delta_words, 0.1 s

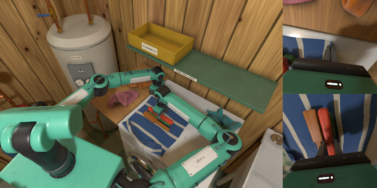R 97 855 572, 1 100 0, 65 -1 76, 27. L 84 886 768, 0 100 0, 65 0 76, 2. Base. Camera 899, -2 75 66, 100 3 0

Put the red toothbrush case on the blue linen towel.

R near 1 open 13 L close 2 B500500500
